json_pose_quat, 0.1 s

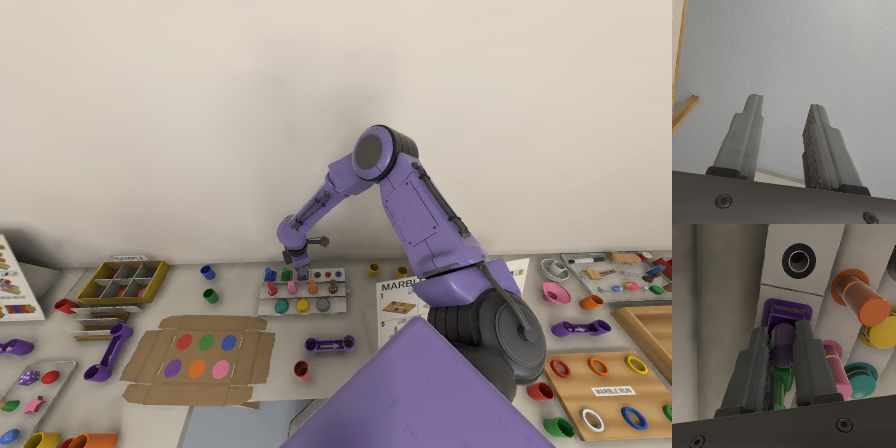R 503 -204 83, 0 0 -100, -97 25 0, 19. L 267 539 160, 0 0 -100, -90 44 0, 33. Base. Head -38 48. Camera 112 -48 766, 53 -41 -74, -62 -79 0
{"right": {"position": [0.503, -0.204, 0.083], "rotation": [0.003, 0.614, -0.789, 0.000], "gripper": 0.019}, "left": {"position": [0.267, 0.539, 0.160], "rotation": [0.001, -0.531, 0.847, 0.000], "gripper": 0.033}, "base": [0.000, 0.000, 0.000], "head": [-0.664, 0.837]}

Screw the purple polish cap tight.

{"right": {"position": [0.503, -0.204, 0.080], "rotation": [0.003, 0.483, -0.876, 0.000], "gripper": 0.011}, "head": [-0.661, 0.837]}
